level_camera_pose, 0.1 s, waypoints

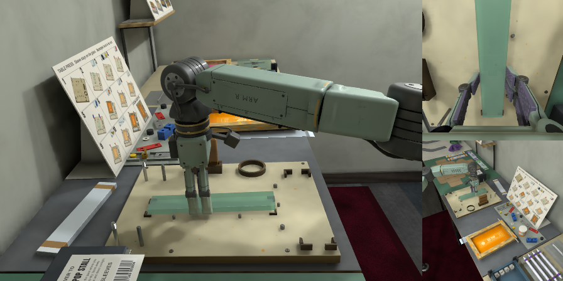R -48 410 614, 2 100 0, -7 0 -100, 49. Base. Camera 454, -3 42 91, 100 7 0
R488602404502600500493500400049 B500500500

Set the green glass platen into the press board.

R488602404503600500493500400040
